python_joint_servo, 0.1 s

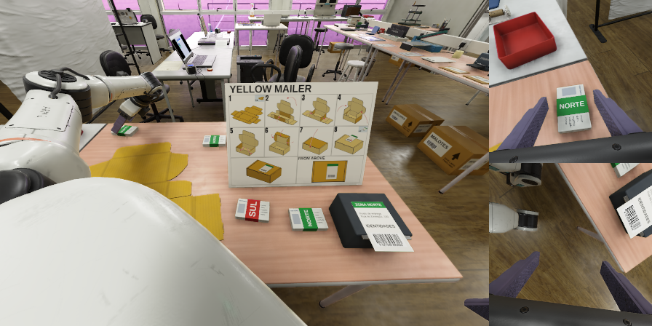R joints -22 147 44 139 -59 55 -14, 308 -160 929, 16 0 -99, 99 0 16, 110. L joints 97 76 -120 47 -121 80 103, 269 870 843, -41 62 -67, 83 55 0, 82. Torso joints 268. Base. Head 42 44. Camera 131 55 1241, 53 48 -70, 67 -74 0
right.servo_j([-0.390, 2.562, 0.764, 2.431, -1.022, 0.957, -0.248])
right.gripper.move(0.110)
left.servo_j([1.689, 1.333, -2.103, 0.820, -2.113, 1.400, 1.793])
left.gripper.move(0.082)
torso.move(0.268)
base.move(0.000, 0.000, 0.000)
head.move(0.733, 0.769)

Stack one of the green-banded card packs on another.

left.servo_j([1.604, 1.307, -2.106, 0.765, -2.057, 1.331, 1.806])
head.move(0.730, 0.769)
